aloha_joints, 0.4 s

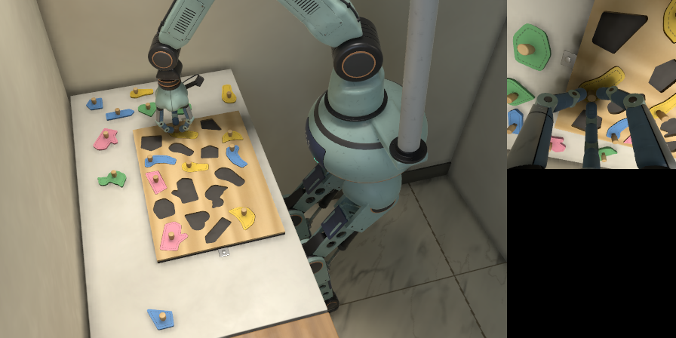R joints 16 29 112 5 31 -102, 422 -123 38, 0 0 -100, 14 99 0, 18, tips 0 -17 146, 15 8 146, -14 8 146. Torso joints 268. Base. Camera 516 1021 1103, -18 -65 -74, -96 27 0
[0.271, 0.513, 1.953, 0.082, 0.540, -1.773, 0.12, 0.000, -0.017, 0.146, 0.015, 0.008, 0.146, -0.014, 0.008, 0.146, 0.268, 0.000, 0.000, 0.000]

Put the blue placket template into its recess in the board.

[0.275, 0.415, 1.942, 0.071, 0.651, -1.763, 0.21, 0.000, -0.023, 0.146, 0.020, 0.011, 0.146, -0.020, 0.012, 0.146, 0.268, 0.000, 0.000, 0.000]
